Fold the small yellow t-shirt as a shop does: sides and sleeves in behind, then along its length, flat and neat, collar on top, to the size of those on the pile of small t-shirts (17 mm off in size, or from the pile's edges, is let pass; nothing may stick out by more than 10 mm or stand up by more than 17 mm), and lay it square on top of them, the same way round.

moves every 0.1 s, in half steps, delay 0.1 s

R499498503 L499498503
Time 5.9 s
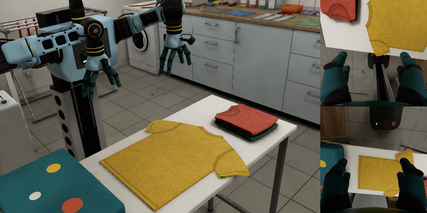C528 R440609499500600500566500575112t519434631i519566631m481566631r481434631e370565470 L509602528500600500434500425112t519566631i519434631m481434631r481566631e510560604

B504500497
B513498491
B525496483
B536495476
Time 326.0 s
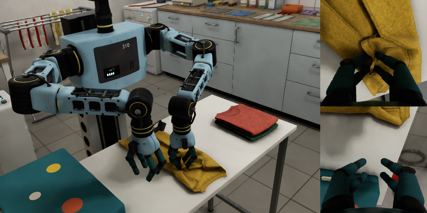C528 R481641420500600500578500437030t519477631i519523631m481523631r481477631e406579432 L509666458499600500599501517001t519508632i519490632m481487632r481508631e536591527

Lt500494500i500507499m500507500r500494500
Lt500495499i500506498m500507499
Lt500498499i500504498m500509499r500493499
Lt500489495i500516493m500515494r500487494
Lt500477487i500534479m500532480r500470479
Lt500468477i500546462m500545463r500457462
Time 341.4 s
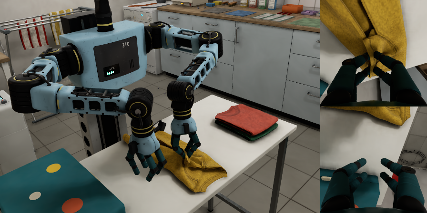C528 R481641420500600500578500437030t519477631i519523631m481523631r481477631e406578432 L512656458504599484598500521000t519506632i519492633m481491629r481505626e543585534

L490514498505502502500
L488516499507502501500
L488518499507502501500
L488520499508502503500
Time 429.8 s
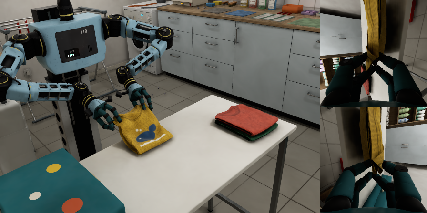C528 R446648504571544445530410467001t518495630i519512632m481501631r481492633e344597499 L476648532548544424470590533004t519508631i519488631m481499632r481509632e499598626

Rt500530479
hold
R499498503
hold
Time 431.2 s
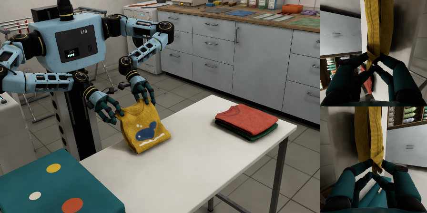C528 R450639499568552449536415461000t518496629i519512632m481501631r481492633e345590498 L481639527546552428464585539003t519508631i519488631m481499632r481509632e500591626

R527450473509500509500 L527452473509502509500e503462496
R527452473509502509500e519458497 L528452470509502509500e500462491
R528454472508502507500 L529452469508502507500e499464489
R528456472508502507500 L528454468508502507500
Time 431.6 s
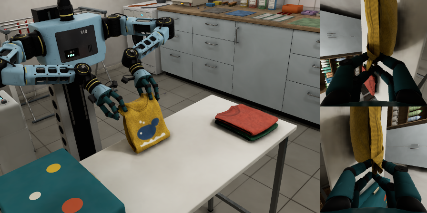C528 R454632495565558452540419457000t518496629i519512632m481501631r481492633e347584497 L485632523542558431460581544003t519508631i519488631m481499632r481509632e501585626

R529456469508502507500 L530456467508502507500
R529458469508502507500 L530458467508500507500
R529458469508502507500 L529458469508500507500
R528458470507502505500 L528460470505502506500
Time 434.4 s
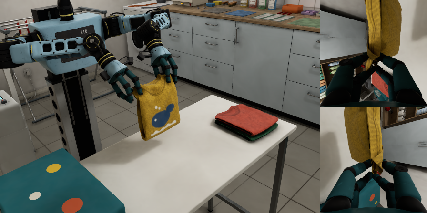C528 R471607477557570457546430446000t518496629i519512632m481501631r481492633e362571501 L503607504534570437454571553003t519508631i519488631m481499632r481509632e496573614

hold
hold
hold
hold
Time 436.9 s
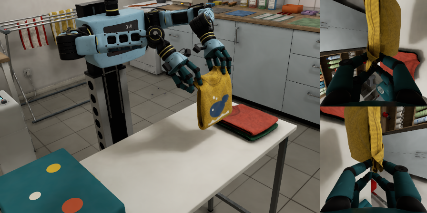C528 R530607491557570457546430446000t518496629i519512632m481501631r481492633e425571516 L562607518533570437454570554003t519508631i519488631m481499632r481509632e559573629

B529558500
B527554500
B525548501
B521541501
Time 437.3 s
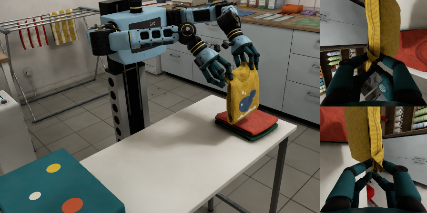C528 R557607498557570457546430446000t518496629i519512632m481501631r481492633e450571522 L588607525533570437453570554003t519508631i519488631m481499632r481509632e584573635

B517534500
B513526499
B509518500
B505509500
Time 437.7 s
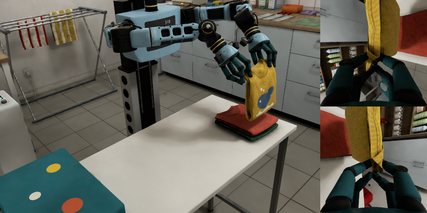C528 R572607501557570457547430446000t518496629i519512632m481501631r481492633e463571525 L604607528533570437453570554003t519508631i519488631m481499632r481509632e597573639

hold
hold
hold
hold
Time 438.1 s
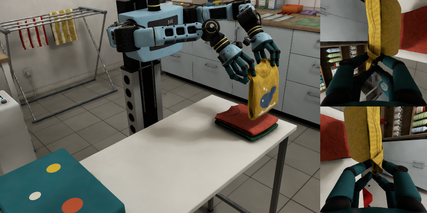C528 R572607501557570457546430446000t518496629i519512632m481501631r481492633e464571525 L604606528534570437454570554003t519508631i519488631m481499632r481509632e597573639

hold
hold
hold
hold
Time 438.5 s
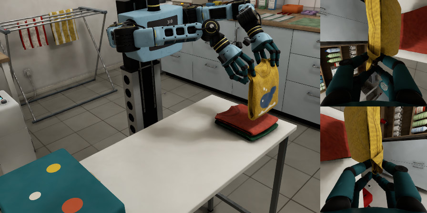C528 R572607501557570457546430446000t518496629i519512632m481501631r481492633e464571525 L604607528533570437453570554003t519508631i519488631m481499632r481509632e597573639

hold
R501498497 L503498496
R505498493 L505498493
R508500489 L510500488
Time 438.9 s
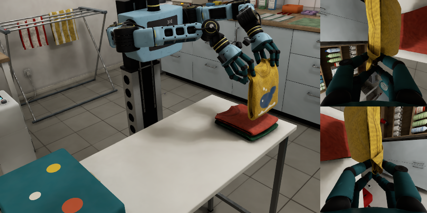C528 R572607501557570457546430446000t518496629i519512632m481501631r481492633e464571525 L604606528534570437454570554003t519508631i519488631m481499632r481509632e597573638

R509500487500502500500 L511502486500502500500
R511502486 L511502486
R511502486 L510502484
R511504486 L512504483
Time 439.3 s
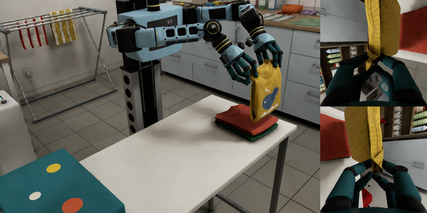C528 R574607498557570457546430446000t518496629i519512632m481501631r481492633e467572526 L606607525533570437454570554003t519508631i519488631m481499632r481509632e596574636

R511506486 L512506483
R510506484499502498500 L512506483497502499500
R510508484 L512508485
R510510484 L512510485
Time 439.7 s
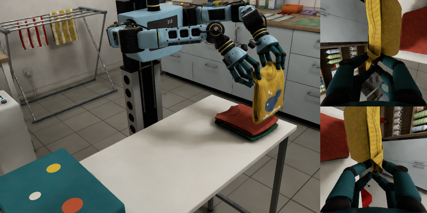C528 R576608495557570457546430445000t518496629i519512632m481501631r481492633e469573526 L608608522533570437454570554003t519508631i519488631m481499632r481509632e595575633

R510512484 L512512485
R510516484500502500500 L512516483500502500500
R510520484 L512522483
R509526487 L510526484
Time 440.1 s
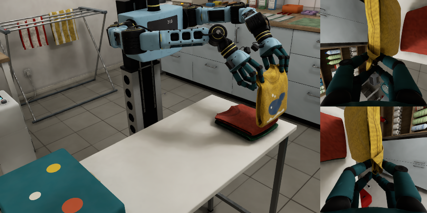C528 R578611492556570456545430445000t518496629i519512632m481501631r481492633e471574527 L611611519532570436455571555003t519508631i519488631m481499632r481509632e594577631

R508528489 L507530487
R504532494 L504532494
R500534500 L500534500
R497534504 L497534504
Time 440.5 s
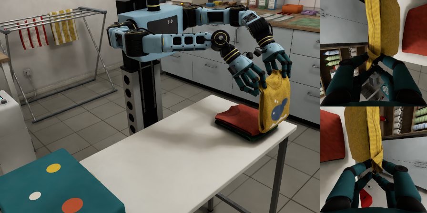C528 R580616490556570456545430445000t518496629i519512632m481501631r481492633e473577527 L612616516532570436455570555003t519508631i519488631m481499632r481509632e593579629

R495534507e500508500 L495534507
R490530512e496506497 L490530512e503508505
R486524516 L486524516
R480518522497500499500 L480518523499500498500
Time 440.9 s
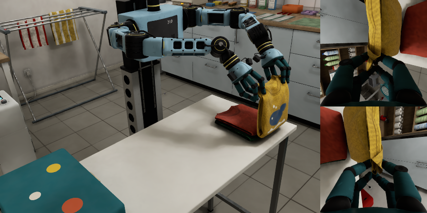C528 R579621491556570456545429445000t518496629i519512632m481501631r481492633e472578527 L611621517532570436455571555003t519508631i519488631m481499632r481509632e594581630

R476516528 L477514530
R473514532 L473514532497500499500
R473516532499500498500 L475516531497500499500
R475516531499500498500 L474518529
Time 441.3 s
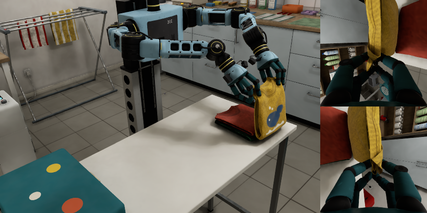C528 R575624496557569455544428446000t518496629i519512632m481501631r481492633e467579525 L608624522533569435456572554003t519508631i519488631m481499632r481509632e596582634

R476518528 L476520528497502499500
R478520527497500499500 L478520527
R479522524 L480520526497500499500
R480524523497500499500 L480522523499500498500
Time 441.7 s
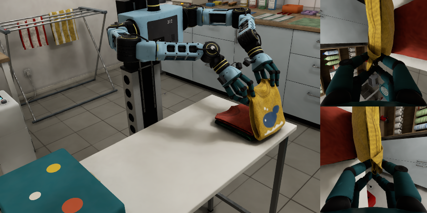C528 R572627500557568454544427447000t518496629i519512632m481501631r481492633e464580524 L604627526533568434456573553003t519508631i519488631m481499632r481509632e598583638

R480524523 L480522523498500496500e505508509
R482522522499500498500 L481522521e505504509
R482522522498500496500e492508497 L482522522
R483522520 L484522522497500499500
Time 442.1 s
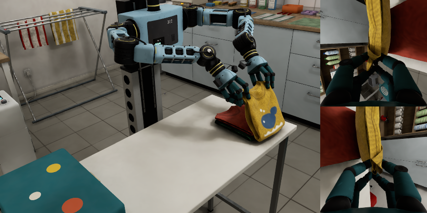C528 R569631503558567453543426448000t518496629i519512632m481501631r481492633e461582523 L602631529534566433458574552003t519508631i519488631m481499632r481509632e599584641

R483520520 L483522520
R483522520 L483522520
R485522519497500499500 L485522519499500498500
R486522516 L487522518
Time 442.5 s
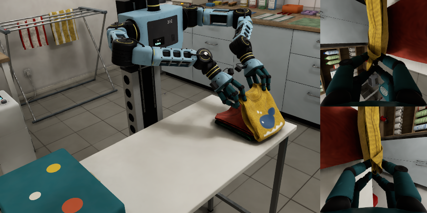C528 R567635506559566453542425448000t518496629i519512632m481501631r481492633e459584523 L599635532534566433458575551003t519508631i519488631m481499632r481509632e600586643

R486520516 L486520516499500498500
R488518515 L488520515
R488518515499500498500 L488518515
R489518514 L489518514497500499500
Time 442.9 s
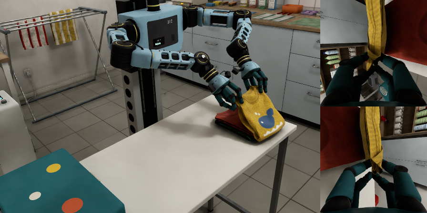C528 R565638508559565452542425449000t518496629i519512632m481501631r481492633e458585523 L597638534535565432459575551003t519508631i519488631m481499632r481509632e600588644

R488518513 L489518514
R488518513 L490516512
R490516512497500499500 L490514512
R492514511 L491514509499500498500
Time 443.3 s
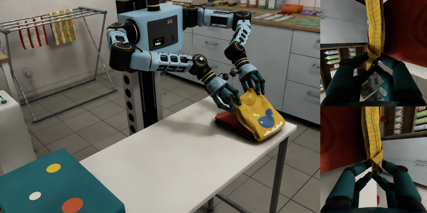C528 R563641510559564452541424449000t518496629i519512632m481501631r481492633e457587523 L596641536535564432459576550003t519508631i519488631m481499632r481509632e600590645

R491512509 L491512509
R495508507 L495508507
R496504505 L496504505
hold
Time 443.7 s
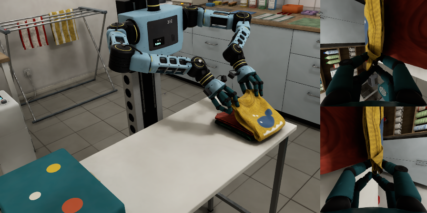C528 R562643511560564451541423450000t518496629i519512632m481501631r481492633e457588523 L595643538536564431459577550003t519508631i519488631m481499632r481509632e600591646

hold
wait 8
R497502504 L497502504
R496506505 L496506506
R493510508 L493510508
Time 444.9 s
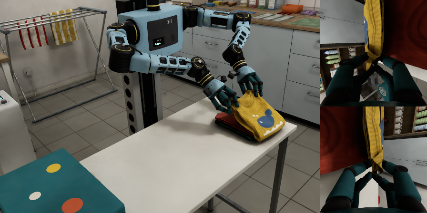C528 R562644512560564451541423450000t518496629i519512632m481501631r481492633e457589523 L594644538536564431459577550003t519508631i519488631m481499632r481509632e600591646

R491512509e500502500 L492512511
R490514512e500502500 L490514512
R491516513499500498500e500502500 L488516513
R489518514e498510501 L488518513
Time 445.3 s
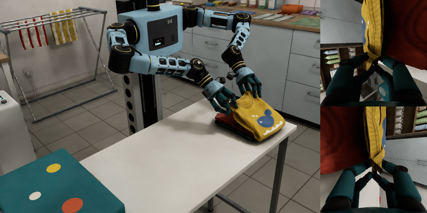C528 R561646513560564451541423450000t518496629i519512632m481501631r481492633e456589523 L593646539536564431459577550003t519508631i519488631m481499632r481509632e601592646

R488518515 L488518515499500498500
R488518515 L488520515
R486518516 L486520516497500499500
R486520516497500499500 L486518516
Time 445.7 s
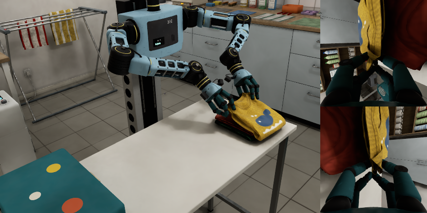C528 R559649515560563451540423450000t518496629i519512632m481501631r481492633e456591523 L591649541536563431460577550003t519508631i519488631m481499632r481509632e601594647

R484518517 L485518519497500499500
R484518517 L485518519
R485518519499500498500 L484518517
R485518519 L484518517499500498500
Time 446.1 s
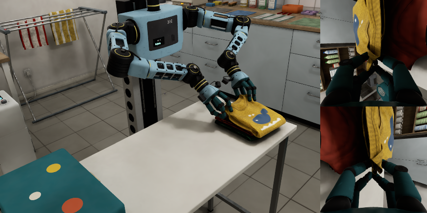C528 R557652517560562450540422451000t518496629i519512632m481501631r481492633e454593523 L589652544536562430460578549003t519508631i519488631m481499632r481509632e601597649

R484516517497500499500 L487516518
R484514517497500499500 L485514519499500498500
R486510516 L487508518497500499500e500504504
R486508516 L486506516
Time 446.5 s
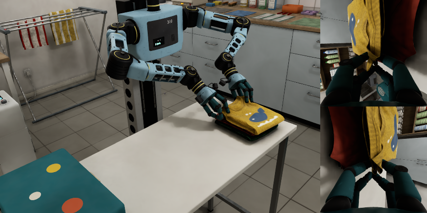C528 R555655520561561449539421452000t518496629i519512632m481501631r481492633e453595523 L587655546537561430461578548003t519508631i519488631m481499632r481509632e600599650

R486506516 L486504516
R486504516 L486504516
R489502514 L488502513
L491502509
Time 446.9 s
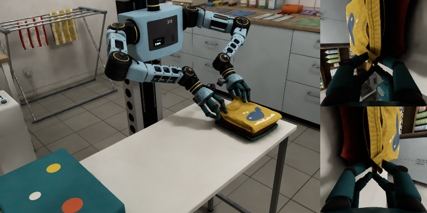C528 R553656522561561449539421452000t518496629i519512632m481501631r481492633e452596523 L585656549537561430461579547003t519508631i519488631m481499632r481509632e601599651

hold
R497498504
Re502496499
hold
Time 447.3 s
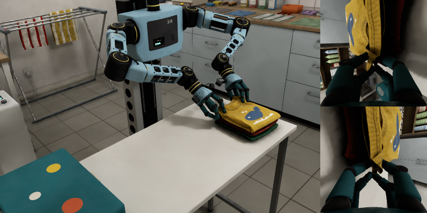C528 R552656523561561449539421452000t518496629i519513632m481501631r481492633e452596523 L584656549537561430461579548003t519508631i519488631m481499632r481508632e601599651

hold
hold
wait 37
L497498504
R498500501500498500500 L497498504500498500500
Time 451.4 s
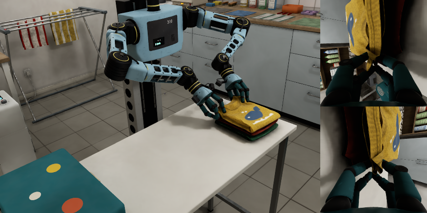C528 R552656523561561449539421452000t518496629i519512632m481501631r481492633e452596523 L584656549537561430461579548003t519508631i519488631m481499632r481509632e601599651

R498500501499496498500 L496498506499496498500
R499500503 L495500507
R499500503499496498500 L495500507499496498500
R499500503499496498500 L495500507499496498500
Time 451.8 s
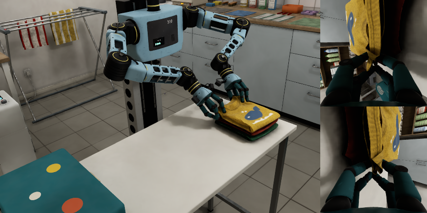C528 R552656523562560450539421453000t518496629i519512632m481501631r481492633e452596523 L584656550539560430461579546003t519508631i519488631m481499632r481509632e600600651

R499500503497496499500 L495500507499496498500
R499500503497496499500 L495500507499496498500
hold
R499498503500498500500
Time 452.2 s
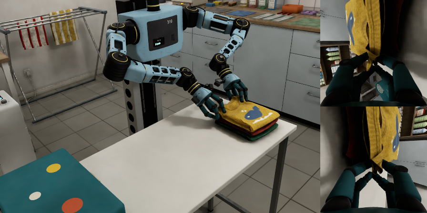C528 R552656523564559451540420455000t518496629i519512632m481501631r481492633e451596523 L583656551541560431460580545003t519508631i519488631m481499632r481509632e600600651

L499498503
hold
L499498503
hold
R500496500t500525482i500456465m500461463r500542463 L501496502t500486493i500522488m500521486r500476486
R502492499t500509493i500474484m500481484r500524483 L502492499t500498497i500509495m500505495r500491494
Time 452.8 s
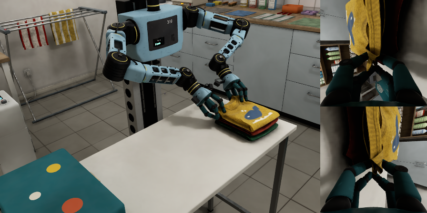C528 R552656524564560451540420455000t518496629i519512632m481501631r481492633e451596523 L583656551541559431460580545003t519508631i519488631m481499632r481509632e600600651

R501490497t500489501i500500497m500510498r500496497 L502488499t500510500i500494499m500485499r500508498
R502490499t500481502i500511499m500522500r500485499 L502488499t500515500i500489500m500479500r500514499
R498490501t500480502i500513499r500485500 L499490503t499515501i500487501r500514500
R496490505t500485501i500512500 L496492505t500509500
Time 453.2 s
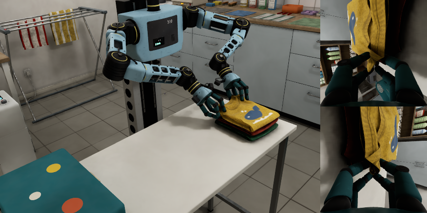C528 R553655523564560451540420455017t518483630i519516631m481512630r481486631e451596523 L584655551541559431460580545020t519519631i519483631m481485631r481516631e600600651

R491492509t500493500i500505500 L493494508i500496500
R488494513t500496501 L490494512t500502500
R486494516i500499500e497494499 L488492515t499500500
R483494520 L483492520t500499500
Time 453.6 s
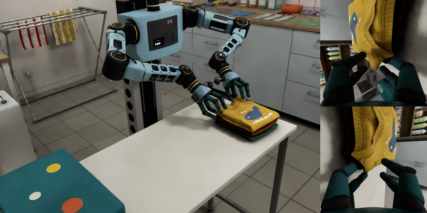C528 R551654524564560451540420455033t518475631i519524631m481523631r481477631e450595523 L583654552541560431460580545032t519525631i519477631m481477631r481523631e601600652

R481494525 L480494523e503494505
R477494530t500502500 L474496529t500499500
R473496532 L473496532
R470498533t500503500 L471496535
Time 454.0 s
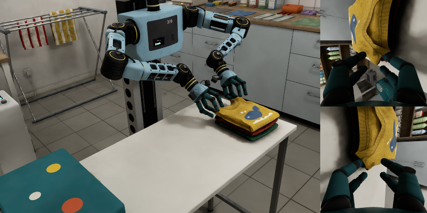C528 R548653528564559451540420455033t518475631i519523631m481523631r481477631e448595523 L579653556541559431460580545031t519524631i519477631m481477631r481523631e601599653

R470500533 L471498535
R473500534 L473498534
R473500532 L473500532
R477498530e496502500 L476500528
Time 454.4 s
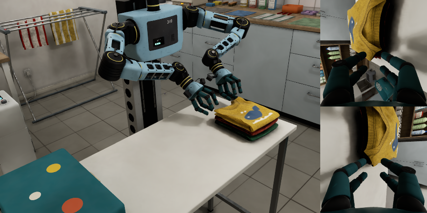C528 R544653533564560451540420455030t518477631i519523631m481523631r481477631e446596523 L575653561541559431460580545031t518523631i519477631m481477631r481523631e601600655

R482498522e497498499 L480500522
R489498514
hold
hold
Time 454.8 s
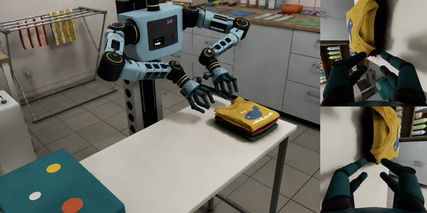C528 R541653537564559451540420455030t518477631i519523631m481523631r481477631e446596523 L572653564541559431460580545031t518523631i519477631m481477631r481523631e601601656

hold
R498490501503500501500t500494500i500506501m500506500r500494500 L501488502502500504500t500506500i500494500m500493500r500506500
R498478501506500504500t500482500i500517501m500518500r500482500 L501478502503502505500t500518500i500482500m500482500r500518500
R500468500507498505500t500481500i500519500m500519500r500481500 L501466502506502508500t500519500i500481500m500481500r500519500e507474505
R500462500510498506500 L502462499506504508500e507470505
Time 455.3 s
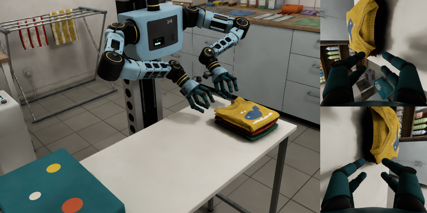C528 R541651537563561452541421453049t518467632i519532632m481532631r481468632e445594523 L572651564539561431459579546049t518534631i519468631m481468632r481532632e602599656

R500458500510498506500 L502458499507504510500e507466505
R499456498513498507500 L502456499510504511500
R501452497513498509500 L504452500511502512500
R501452497514498511500 L504452500512502514500
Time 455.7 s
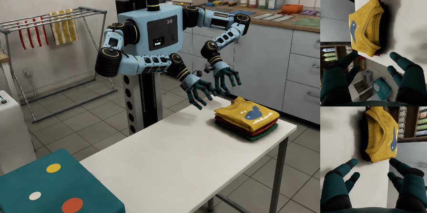C528 R541645536561566457544426449069t518457631i519542631m481542631r481458631e443589522 L573644564534566433456574551069t518543631i519457631m481458631r481542631e603594658

R504450495517498512500 L506450495513504516500
R508450489517500512500 L511450490514504515500
R513448482518500513500e506460499 L518450482515504517500e502480499
R521448476520500512500e513460500 L524450477517502516500e502460490
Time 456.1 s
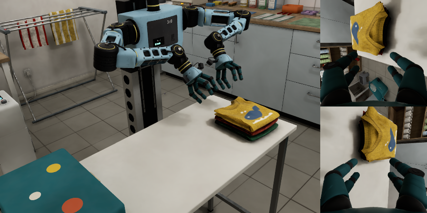C528 R542637535557574464549434443069t518457631i519543631m481543631r481458631e443584522 L574637563527574438451566557070t518543631i519457631m481458631r481543631e604589659

R528450470521498514500 L529450469516502519500e500460482
R531452464521498514500 L534450465518502518500
R534454460521498514500 L534454460516502519500
R534458460520500512500 L535456459515502517500
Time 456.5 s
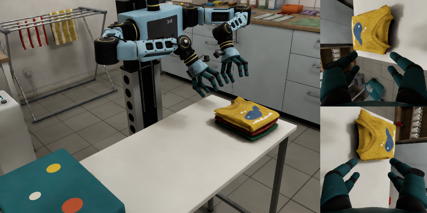C528 R546629530551582473555445437069t518457631i519543631m481543631r481458631e446579522 L579629558519582446445555563070t518543631i519457631m481458631r481543631e603583655

R534464460520500512500e539482502 L534464460514502515500
R534468460517500512500e538482503 L534468460514502515500
R534472460516498510500 L532474461514502513500
R535476462514500511500 L534476460514500513500
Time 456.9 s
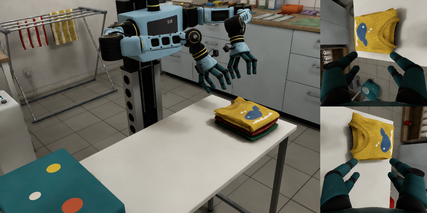C528 R552624523544588483559457432069t518457631i519543631m481543631r481458631e452576522 L584624551510588453441543568070t518543631i519457631m481458631r481543631e602580649

R533478463513500509500 L534478460511500512500
R533480463513500509500 L534480460511500512500
R530484462513500507500 L533484463510500511500
R531486464511500508500 L531486464509500509500
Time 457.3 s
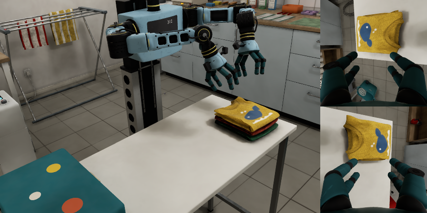C528 R557621517539592490561466428069t518457631i519543631m481543631r481458631e460575524 L590620545503591460439534571070t518543631i519457631m481458631r481543631e599579641

R529490465508500507500 L528490468508500507500
R527492468507500505500 L527490468508500507500
R526492471507500505500 L526494471505500506500
R520494474505500504500 L521494476505500504500
